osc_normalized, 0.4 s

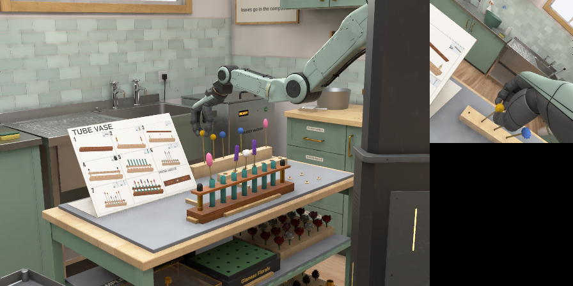R 625 531 187, 0 0 -100, 71 70 0, 16, tips 19 38 148, 31 74 150, 8 72 150, -13 48 75. Base. Camera -1382 484 592, 98 0 -22, 0 -100 -1

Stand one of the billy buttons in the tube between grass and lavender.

[-0.125, -0.023, 0.475, -0.008, -0.006, 0.027, 0.98, -0.001, 0.008, 0.002, 0.000, 0.000, 0.000, 0.004, -0.008, -0.002, 0.000, 0.008, -0.019, 0.000, 0.000, 0.000]
